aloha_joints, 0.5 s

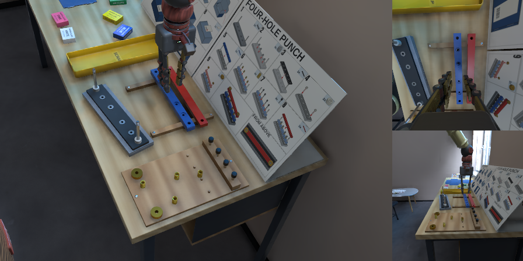R joints -26 64 22 49 0 45 -61, 706 324 83, -2 -1 -100, 100 -6 -2, 31. Torso joints 404. Camera 264 -408 869, 39 52 -76, 85 -51 9
[-0.446, 1.126, 0.392, 0.849, 0.001, 0.785, -1.065, 0.24, 0.404]

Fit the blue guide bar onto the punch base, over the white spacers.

[-0.445, 1.157, 0.394, 0.830, 0.001, 0.755, -1.062, 0.24, 0.404]
